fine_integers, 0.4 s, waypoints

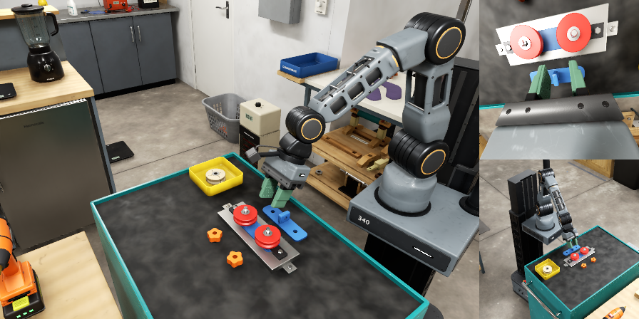R 471 -160 82, 41 -7 -91, -15 -99 1, 34. Base. Camera 975 249 598, -59 -61 -54, -72 69 0
47069,-16031,8180,30231,-2332,6618,3387,0,0,0

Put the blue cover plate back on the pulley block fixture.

44568,-14389,7751,30369,-2330,6247,3356,4,0,2
